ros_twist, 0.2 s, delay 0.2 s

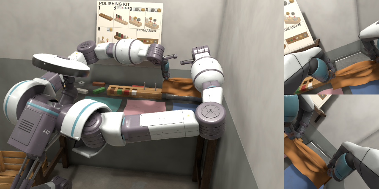R 856 -394 1007, 28 -9 -96, 87 45 21, 0, tips 21 40 153, 30 58 153, 7 57 153. L 781 -225 1005, 29 -12 -95, -86 -46 -20, 0, tips 21 -49 153, 30 -65 155, 5 -65 153. Base. Camera -586 -866 1582, 78 46 -43, 52 -85 3

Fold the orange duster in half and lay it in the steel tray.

right_twist: {linear: {x: 0.070, y: -0.016, z: 0.002}, angular: {x: 0.05, y: -0.08, z: 0.00}}
right_gripper: {position: 0.000}
right_thumb: {thumb_x: 0.000, thumb_y: 0.000, thumb_z: 0.000}
right_index: {index_x: 0.000, index_y: 0.000, index_z: 0.000}
right_middle: {middle_x: 0.000, middle_y: 0.000, middle_z: 0.000}
left_twist: {linear: {x: 0.070, y: -0.016, z: 0.002}, angular: {x: 0.05, y: -0.09, z: 0.00}}
left_gripper: {position: 0.000}
left_thumb: {thumb_x: 0.000, thumb_y: 0.000, thumb_z: 0.000}
left_index: {index_x: 0.000, index_y: 0.000, index_z: 0.000}
left_middle: {middle_x: 0.000, middle_y: 0.000, middle_z: 0.000}
cmd_vel: {linear: {x: 0.000, y: 0.000}, angular: {z: 0.00}}
